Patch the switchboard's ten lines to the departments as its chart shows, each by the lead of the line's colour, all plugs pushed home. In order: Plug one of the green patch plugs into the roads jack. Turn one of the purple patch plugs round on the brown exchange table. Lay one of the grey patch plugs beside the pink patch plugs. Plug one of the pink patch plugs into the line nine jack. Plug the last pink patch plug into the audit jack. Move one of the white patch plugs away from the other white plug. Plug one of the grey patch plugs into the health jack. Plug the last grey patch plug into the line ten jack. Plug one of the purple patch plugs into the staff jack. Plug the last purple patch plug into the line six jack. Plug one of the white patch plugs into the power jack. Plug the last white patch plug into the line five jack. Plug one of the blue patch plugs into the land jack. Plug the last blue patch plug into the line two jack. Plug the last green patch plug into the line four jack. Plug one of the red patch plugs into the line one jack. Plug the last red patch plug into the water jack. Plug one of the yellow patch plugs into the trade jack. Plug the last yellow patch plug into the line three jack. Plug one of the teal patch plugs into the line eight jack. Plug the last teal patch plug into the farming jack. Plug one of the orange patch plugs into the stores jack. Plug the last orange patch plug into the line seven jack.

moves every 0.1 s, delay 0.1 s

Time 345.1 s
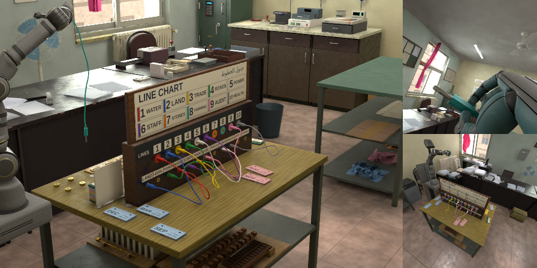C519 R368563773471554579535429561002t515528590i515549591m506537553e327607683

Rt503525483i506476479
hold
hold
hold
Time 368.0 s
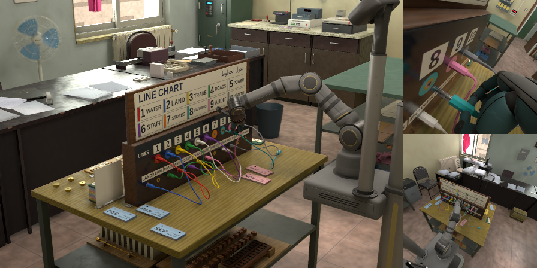C519 R531698824473594521561500579002t516528590i515548591m506537553e604631780

R493499507
R493500507
R493500506
R493500506
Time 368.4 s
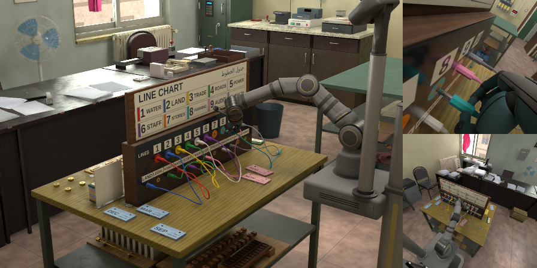C519 R529698826473594521561500579002t516528590i515548591m506537553e602634781

R492500506
R491500508
R491500508
R490499508
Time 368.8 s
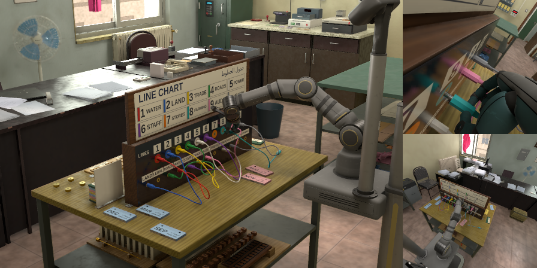C519 R527698827473594521561500579002t515529589i515549591m506537553e600636781

R489500509
R488501509t505525482i506476480
R491500507
R493500506
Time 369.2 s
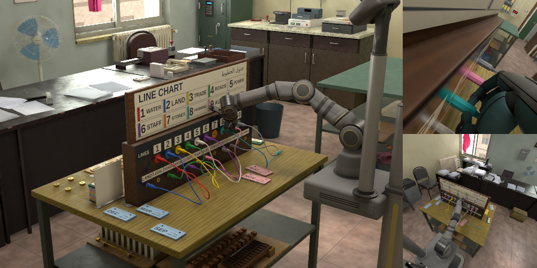C519 R524698829473594521561500579002t514529589i515549591m506537553e597639782

hold
hold
hold
R498501502t505519488i505480486
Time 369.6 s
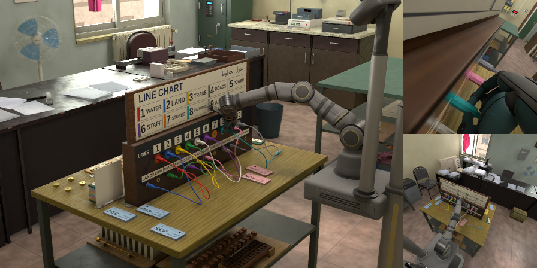C519 R524698830473594521561500579002t512529589i515549591m506537553e597640782

R501501500t502507497i502492496
R501500499t500499500i500499500
R501500499i500501500
R503498498t499498500i499501500
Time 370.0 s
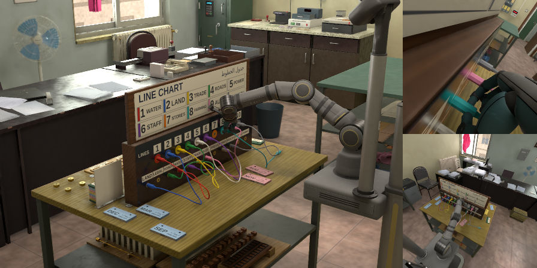C519 R524698829473594521561500579004t513527590i515550592m506537553e598638782

R506495496t500498499i500501499
R513490494500501501500t499494500i499505499m500500501
R519485492501502502500t500490501i499509499m500499505
R528482491503504503500t501494501m500499506
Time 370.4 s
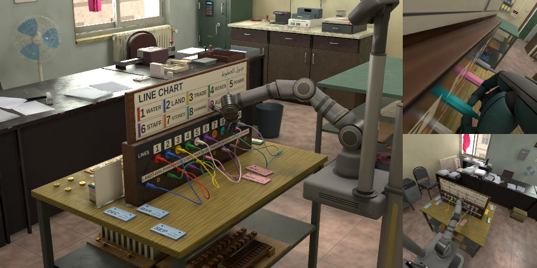C519 R527696828472594521561500579010t512523589i515554591m506537553e602633781

R535480491504505504500i500504500m500499506
R543480493505508505500i500501500m500500505
R549482497506511506500
R552488502505514505500
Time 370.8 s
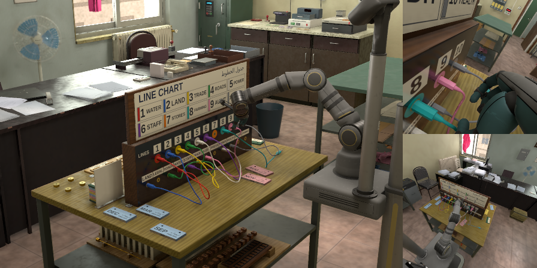C519 R539689825469591528567500575017t513519590i514560591m506536561e613621776

R553494508505516504500
R552502514503518503500
R551509520502520501500
R551514523500522500500
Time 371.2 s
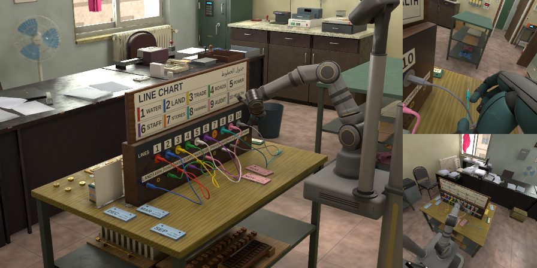C519 R558687828470587540580500560017t513519590i514560591m506536562e622616773

R550516526500522499500
R548518526500522500500
R545521526500522500500
R539526527499522500500
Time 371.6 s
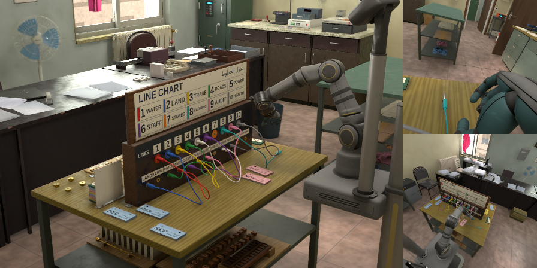C519 R576693837482587546593500536017t513519590i514560591m506536562e623616776

R532531527499521499500
R522538527499520499500
R515544527500519499500
R508546526500518500500
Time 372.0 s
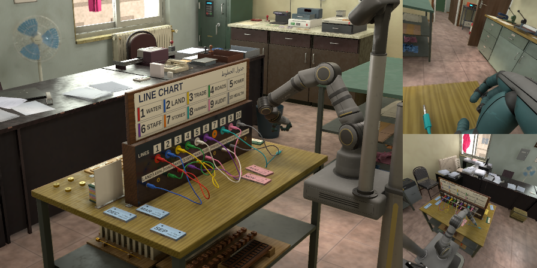C519 R587705847495587548599500511017t513519590i514560591m506536562e618624786

R503546524500516500500
R498542521499513500500
R495539519500510500500
R493532515500507500500
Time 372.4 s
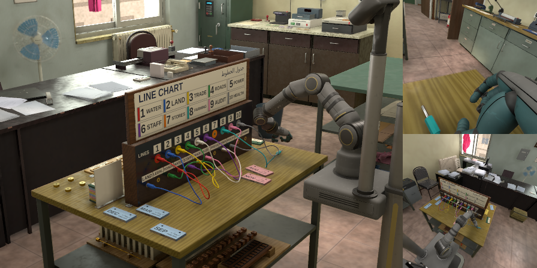C519 R589721855505588548600499491017t513519590i514560591m506536562e611639796

R493526512500505500500
R494518508
R496512506500502501500
R498506503
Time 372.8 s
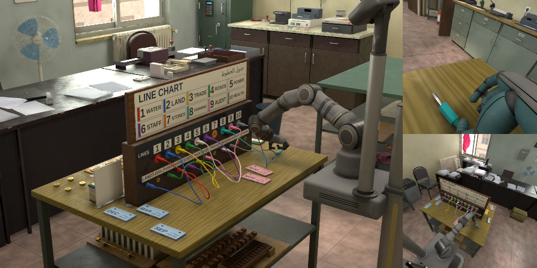C519 R586730859508588547599499485017t513519590i514560591m506536562e608648799

hold
hold
hold
R503503505501499500500
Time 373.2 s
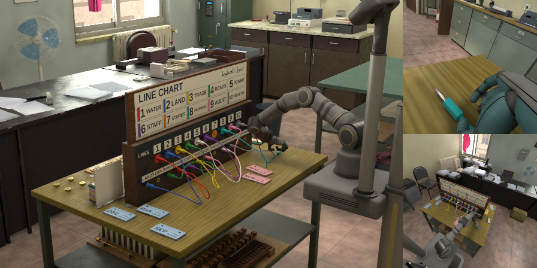C519 R586731860508588547599500485017t513519590i514560591m506536562e607649799

R505506510
R507510512501500500500
R506511511
R504512507
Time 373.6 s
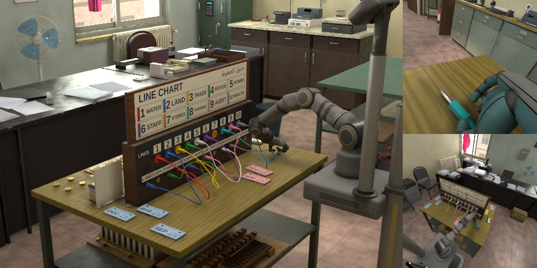C519 R588734863508587548599500485017t513519590i514560591m506536562e608651801

R502510504
hold
hold
hold
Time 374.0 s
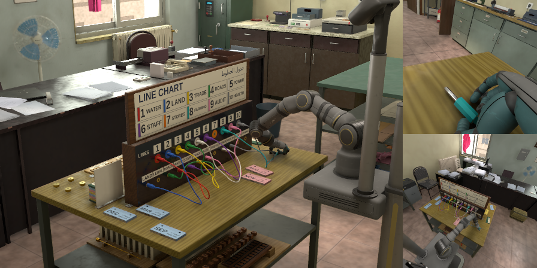C519 R588737864508587548599500485017t513519590i514560591m506536562e607653802

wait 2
Ri500499500
Rt501504500i500495500
hold
Ri500495500
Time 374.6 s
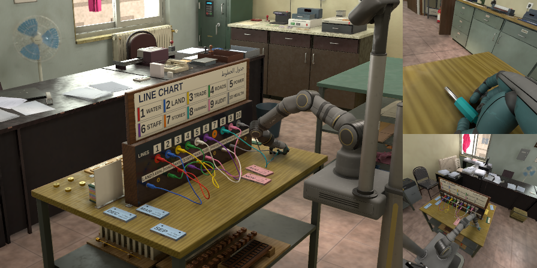C519 R588737864508587548599500485013t514521590i514556591m506536562e607653802

Rt501503500i501495500
Ri500495500
Rt500502500i500495500
Rt500499500i500498500
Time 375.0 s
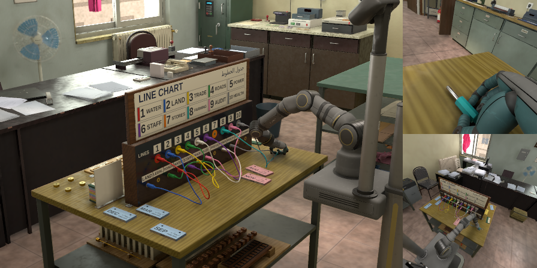C519 R588737864508587548599500485008t515524590i515551592m506536562e607653802

Rt501511495i502489494m500500499
Rt502521488i504481486m500500497
Rt504527483i506478481
R501498500t503524485i505480483m500500497
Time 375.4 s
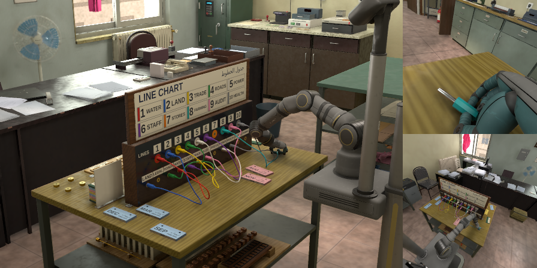C519 R588737864508587548599500485003t514527588i516548590m506537559e607653802

R501496500500499500500t505525485i506477482m500500497
R500491500500497500500
R499487499500494500500i506476481m500500497
R498483497500491500500t504524484
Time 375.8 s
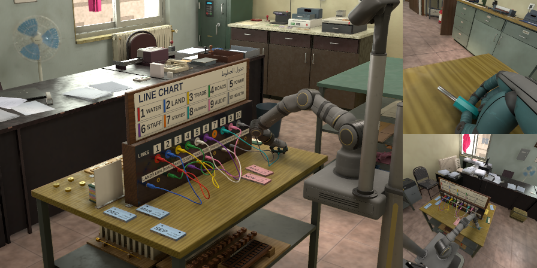C519 R588734864506587548599500488002t515528589i515549591m506537556e608650801

R496480496500487500500
R494480495500483500500t504524483m500500498
R492482494500480500500
R491484494500479500500
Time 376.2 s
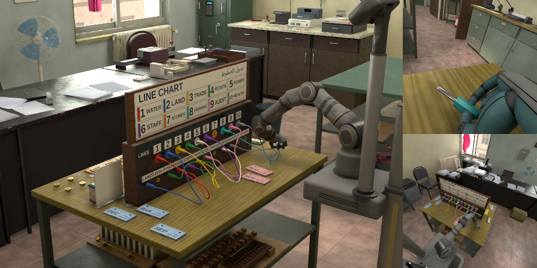C519 R586728863497587549600500507002t514528589i515549591m506537554e611641797

R490484494501478500500
R489485495500478501500i506476479m500501499
R488487495499478501500
R487489496497478501500
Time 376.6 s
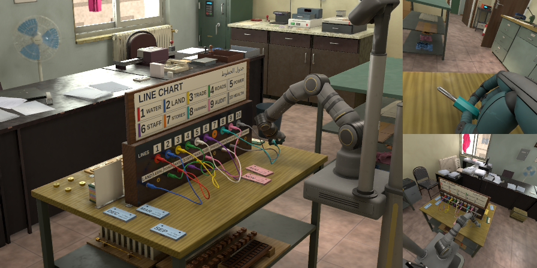C519 R581722860483587546594500534002t514529589i515549591m506537553e614632793

R485492497496478502500
R482494497494478502500
R480496498493479503500
R479497498492479503500
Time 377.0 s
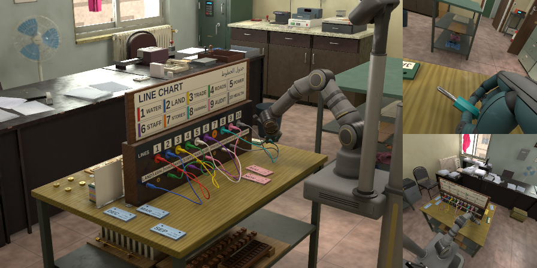C519 R575720859470589534581505558002t514529589i515549591m506538553e618628791

R478498498492479503500
R478498500493480502500
R478499503493482502500
R479500505495486502500
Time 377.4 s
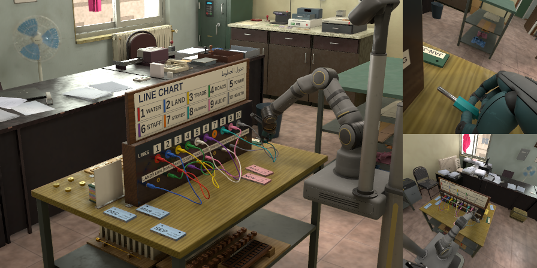C519 R567720858461591517565513575002t514529589i515549591m506538553e621628792

R481500507496490502500
R485500507498494501500
R489501506
R494501504
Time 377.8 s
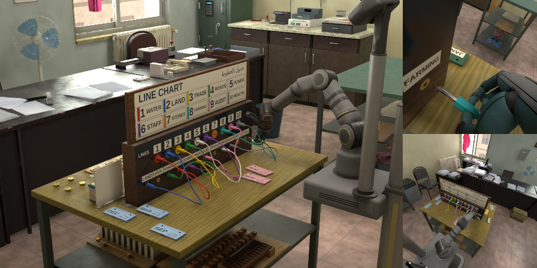C519 R561720860459591510557517580002t514529589i515549591m506538553e621631795

hold
R499499501
hold
hold
R499500501502500496500
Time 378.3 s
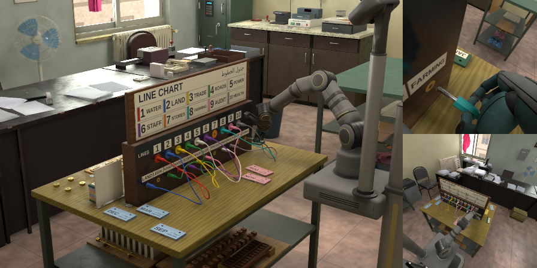C519 R560720860459590510557517580002t514529589i515549591m506538553e620631796

R499501501505500491500
R498501500507501488500
R498501500507501488500
R498500501505501492500
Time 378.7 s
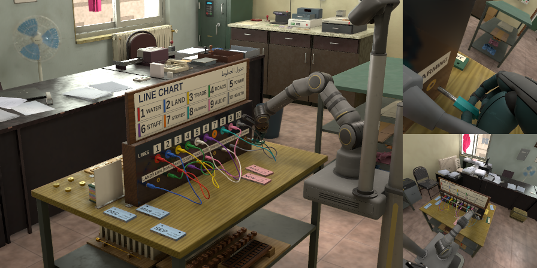C519 R560721861470594517559505581002t514529589i515549591m506538553e616633795

R497501502
R496500503
R495500504t505524484
R493499506
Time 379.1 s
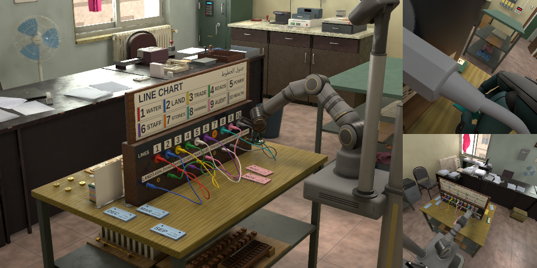C519 R558721862473594519559501581002t514529589i515549591m506538553e614635795

R491500506
R491499506502499501500
R493499505503499504500
R493499505504500506500
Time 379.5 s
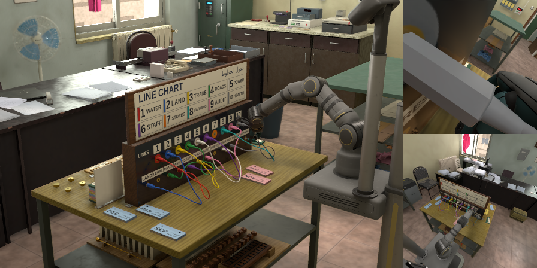C519 R556721864472594520559500581002t515529589i515549591m506538553e612637796

R492499506505500507500
R490500507506500507500
R490500507506499508500
R489500508506500508500
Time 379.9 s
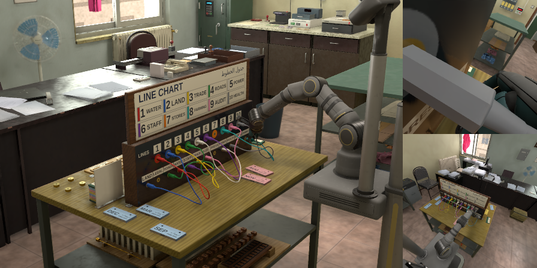C519 R553720866463589526559500581002t514529589i515549592m506538553e612637795

R489500508506499508500
R489500507505499507500
R490500506504499506500
hold
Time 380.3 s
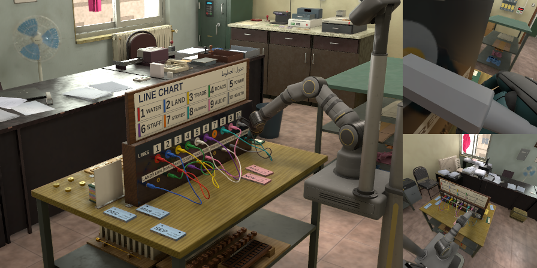C519 R551720867456584531558500581002t513529589i515549592m506538553e611637795

R491500505
R491499505501499501500
hold
hold
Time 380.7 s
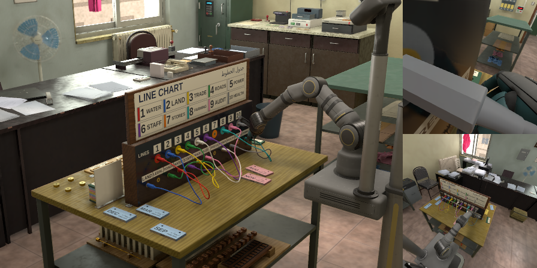C519 R551720867455583532559500581002t513529589i515549592m506538553e611637794

R495500502t504519489i505480485
R498499500t502507497i502492496
R499499499t500499500i500499500
R500499499t500498500i500501500
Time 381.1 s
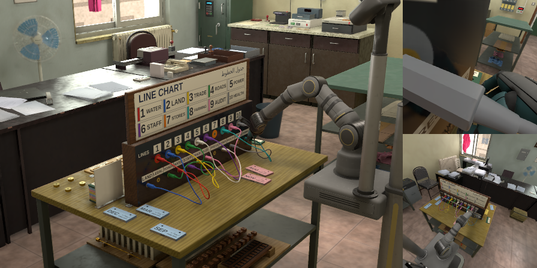C519 R551720867454583533558500581003t513528589i515551592m506538553e611636794

R503497497500500500500t500498500i499501500
R507493494t500497500i500501499
R513486490t500494501i500505499m500500501
R518479486499501499500i499507498m500499505
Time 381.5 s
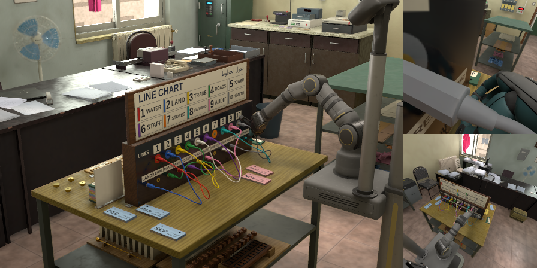C519 R553718865454582533558500581008t512525589i515553592m506538553e613633792

R523472483498501497500t501496501i499506499
R526467479497502496500m500500505
R527463474498501496500i500500501m500500505
R525460470498500496500i500499500m500500505
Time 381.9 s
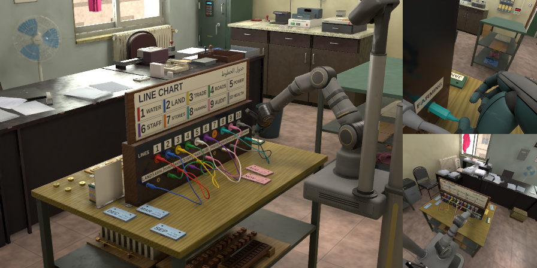C519 R562707858457585532559500580015t513521590i514559591m506537559e620622785

R520456465500498497500
R516454462501497497500
R510453457503495497500
R506453454503494498500
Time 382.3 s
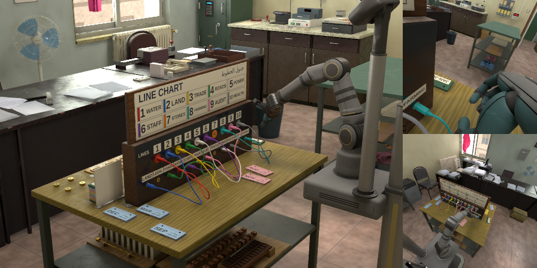C519 R568691845459586531557497582014t513521590i514558591m506537562e630612770

R500455451504493498500
R495459448505493498500
R489465445506493498500
R485469444506492498500
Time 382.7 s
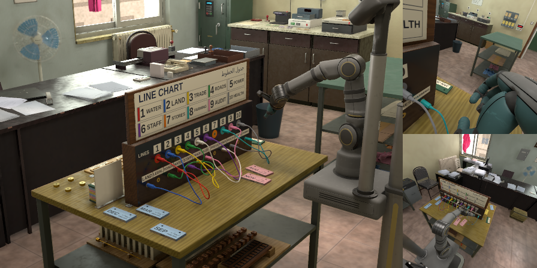C519 R567676826458584533549490586014t513521590i514558591m506537562e639608753

R484474447505492499500
R485478453504493499500
R489484465503495499500
R492488476502496499500
